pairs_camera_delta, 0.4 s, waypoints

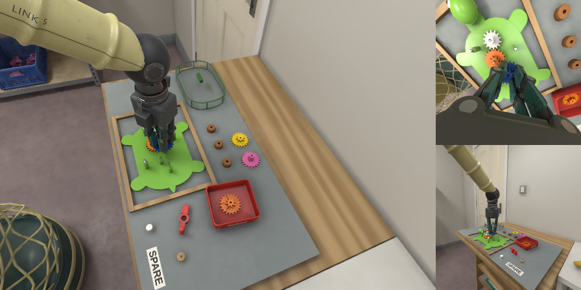R -140 -17 626, -6 58 81, 89 40 -22, 17. Camera 594, 6 -58 -81

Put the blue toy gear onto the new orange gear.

position x=+0 y=+3 z=+5 grip=-4
